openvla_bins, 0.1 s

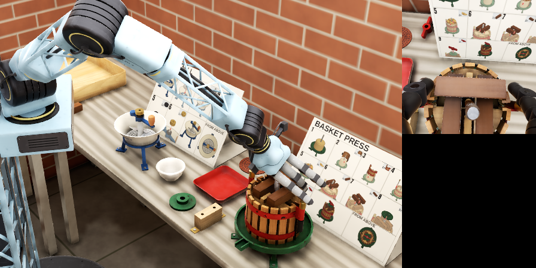R 236 119 1674, 43 51 74, 66 38 -65, 121, tips 0 -69 174, 30 126 155, 0 76 179, -30 126 156. Base. Camera 1218, 0 -85 -53

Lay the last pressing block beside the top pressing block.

128 128 128 128 128 128 192 128 129 128 128 128 128 128 128 128 128 128 128 128 128 128
